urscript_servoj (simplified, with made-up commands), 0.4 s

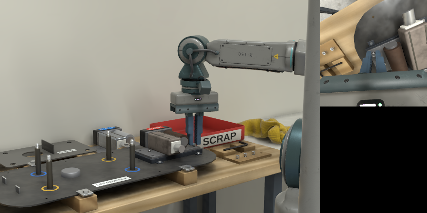R joints 59 75 95 100 107 -92 -127, 562 -90 866, -1 1 -100, 21 98 0, 8. Torso joints 410. Camera -495 608 1192, 85 -49 -19, -49 -87 0
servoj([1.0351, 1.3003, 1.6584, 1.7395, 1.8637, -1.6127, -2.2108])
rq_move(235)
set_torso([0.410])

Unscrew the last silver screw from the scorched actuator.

servoj([1.0351, 1.2960, 1.6493, 1.7406, 1.8608, -1.5975, -2.1075])
rq_move(212)
set_torso([0.409])
